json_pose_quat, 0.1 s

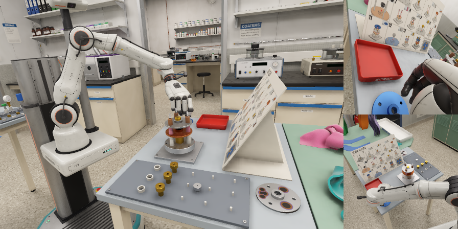R 452 421 23, 4 -2 -100, 91 -40 5, 24, tips 23 33 157, 24 95 156, 9 61 104, -14 57 93, -30 56 84. Base. Camera 1050 -327 373, -64 70 -33, 75 65 -7
{"arm": {"position": [0.452, 0.421, 0.023], "rotation": [0.021, 0.838, 0.546, 0.012], "gripper": 0.024, "thumb": [0.023, 0.033, 0.157], "index": [0.024, 0.095, 0.156], "middle": [0.009, 0.061, 0.104], "ring": [-0.014, 0.057, 0.093], "little": [-0.030, 0.056, 0.084]}, "base": [0.000, 0.000, 0.000]}

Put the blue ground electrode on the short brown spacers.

{"arm": {"position": [0.449, 0.424, 0.020], "rotation": [0.017, 0.837, 0.547, 0.013], "gripper": 0.021, "thumb": [0.024, 0.035, 0.155], "index": [0.024, 0.096, 0.156], "middle": [0.008, 0.061, 0.106], "ring": [-0.014, 0.057, 0.094], "little": [-0.030, 0.056, 0.085]}}
